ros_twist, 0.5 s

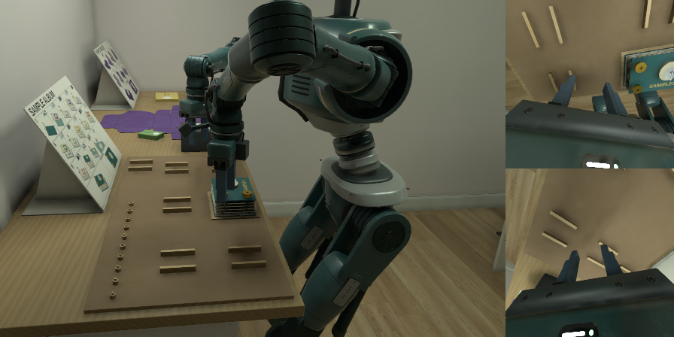R 344 -242 115, 0 0 -100, 70 72 0, 41. L 309 162 127, 0 -1 -100, -39 -92 1, 52. Base. Camera 414 1057 527, -17 -92 -36, -99 17 3

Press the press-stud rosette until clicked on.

right_twist: {linear: {x: 0.000, y: 0.000, z: 0.000}, angular: {x: 0.00, y: 0.00, z: 0.00}}
right_gripper: {position: 0.041}
left_twist: {linear: {x: 0.016, y: 0.109, z: 0.006}, angular: {x: 0.00, y: 0.00, z: 0.00}}
left_gripper: {position: 0.052}
cmd_vel: {linear: {x: 0.000, y: 0.000}, angular: {z: 0.000}}
